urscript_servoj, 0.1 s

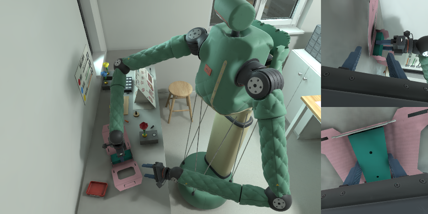R joints 62 38 -97 95 64 -69 73, 710 -155 24, 0 -1 -100, -17 -98 1, 57. L joints 13 42 -54 110 23 -13 82, 631 48 75, 60 -73 -33, -8 -46 88, 60. Torso joints 912. Base. Camera 883 675 1244, -36 -62 -69, -86 51 -1
servoj([1.0897, 0.6708, -1.6930, 1.6660, 1.1213, -1.2076, 1.2801]) # right
rq_move(122) # right
servoj([0.2312, 0.7321, -0.9424, 1.9270, 0.3962, -0.2243, 1.4276]) # left
rq_move(117) # left
set_torso([0.912])
set_base([0.000, 0.000, 0.0000])

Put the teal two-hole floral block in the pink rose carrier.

servoj([1.0892, 0.6696, -1.6928, 1.6644, 1.1222, -1.2080, 1.2795]) # right
rq_move(97) # right
